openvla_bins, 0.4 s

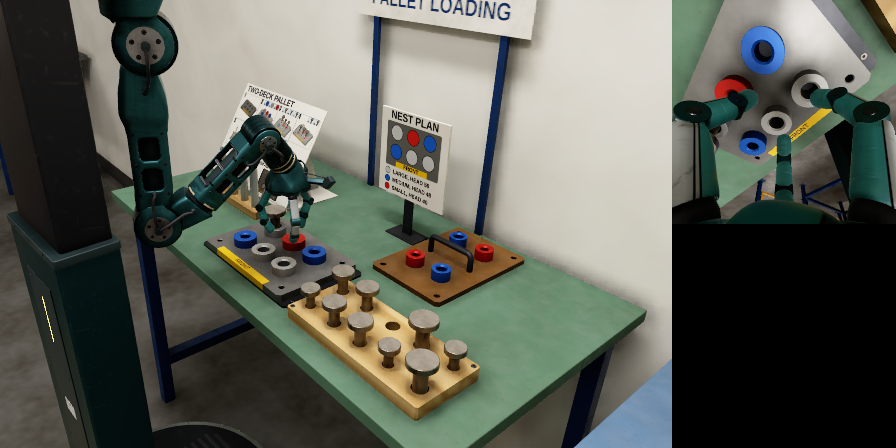R -106 9 1282, -2 89 45, -66 33 -68, 63, tips 0 -40 152, 35 20 152, -34 20 152. Base. Camera 1511, 1 -90 -45

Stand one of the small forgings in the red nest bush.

149 160 68 127 176 151 109 128 128 128 128 128 128 128 128 128 128 128 128
